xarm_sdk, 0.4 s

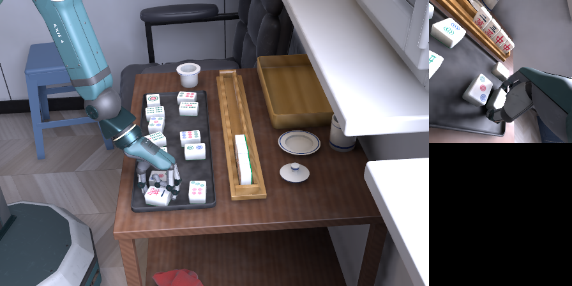R 623 -163 23, -1 -16 -99, 100 -8 0, 34, tips 15 13 124, 15 80 126, 6 43 74. Camera 930 -972 779, -17 79 -59, 98 19 -3
arm.set_servo_cartesian([622.8, -162.6, 23.2, -180.0, 9.3, 85.4])
arm.set_gripper_position(298)
arm.move_thumb(15.1, 13.3, 124.2)
arm.move_index(15.5, 80.5, 125.6)
arm.move_middle(6.3, 43.5, 74.2)

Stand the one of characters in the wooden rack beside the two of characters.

arm.set_servo_cartesian([622.9, -162.6, 24.5, -180.0, 9.3, 85.5])
arm.set_gripper_position(134)
arm.move_thumb(16.0, 31.1, 121.7)
arm.move_index(16.7, 62.0, 122.5)
arm.move_middle(6.3, 43.5, 70.1)
